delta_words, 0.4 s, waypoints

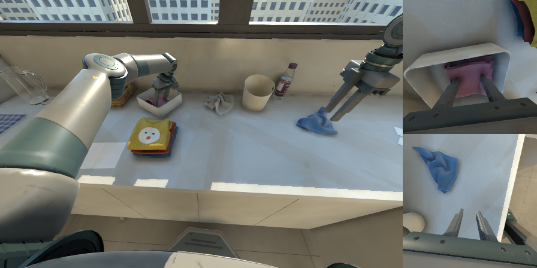R 489 323 396, 0 100 0, -10 0 -100, 40. L -260 489 726, -38 92 11, -56 -14 -82, 65. Base. Head 6 48. Camera 526, 0 74 67, 100 0 0

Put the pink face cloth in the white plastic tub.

R right 0 L right 2 away 4 tipnear 1 open 26 B500500500
